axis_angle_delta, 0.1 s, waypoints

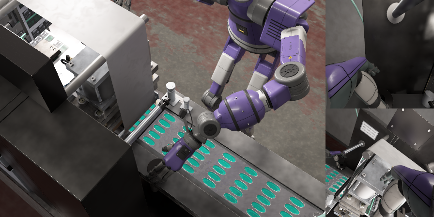R 443 -170 644, 0 0 -100, 100 0 0, 96, tips 15 -12 123, 21 106 124, 4 106 125, -13 107 122. L 726 118 315, 28 -54 -79, -95 -27 -15, 96, tips 15 12 123, 21 -106 124, 4 -106 125, -13 -107 122. Camera 1143 573 1660, -37 -36 -85, -63 78 -6

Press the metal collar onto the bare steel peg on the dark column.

right position: 0.0 0.0 0.0
left position: 0.0 0.0 -0.6; thumb: 0.0 -0.2 0.1; index: 0.0 0.3 0.1; middle: 0.0 0.3 0.0; ring: 0.0 0.3 0.0
